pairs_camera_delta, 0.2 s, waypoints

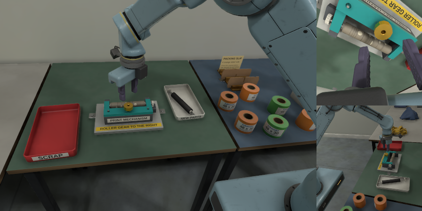R -78 -50 647, -6 77 64, -59 49 -64, 42. Camera 510, 7 -77 -64

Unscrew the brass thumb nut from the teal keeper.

position x=-4 y=+21 z=+15 rotation rx=-0.2 ry=+0.0 rz=+0.3
